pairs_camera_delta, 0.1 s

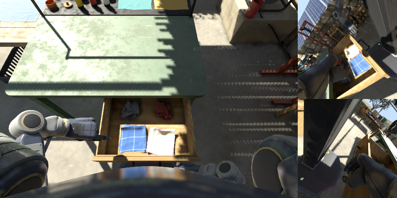R 155 351 666, 0 42 91, -100 0 0, 11, tips 15 34 124, 21 60 126, 4 60 125, -12 60 122, -28 63 109. L -226 148 603, 0 30 95, -100 0 0, 0, tips 32 -78 94, 29 -110 121, 5 -40 64, -10 -37 59, -22 -37 55. Base. Head 0 64. Camera 1479, 0 -44 -90

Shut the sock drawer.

R: position x=+0 y=-7 z=+5 rotation rx=+0.8 ry=+0.0 rz=+0.0 grip=+1 thumb thumb_x=+1 thumb_y=+0 thumb_z=+0 index index_x=+0 index_y=+0 index_z=+0 middle middle_x=+0 middle_y=+0 middle_z=+0 ring ring_x=+0 ring_y=+0 ring_z=+0 little little_x=+0 little_y=+0 little_z=+0 | L: position x=+0 y=+0 z=+0 thumb thumb_x=+0 thumb_y=+0 thumb_z=+1 index index_x=+0 index_y=+0 index_z=+0 middle middle_x=+0 middle_y=+0 middle_z=+0 ring ring_x=+0 ring_y=+0 ring_z=+0 little little_x=+0 little_y=+0 little_z=+1 | base forward=+0 left=+0 turn_left=+0.0 | head pan=+0.0 tilt=-0.1
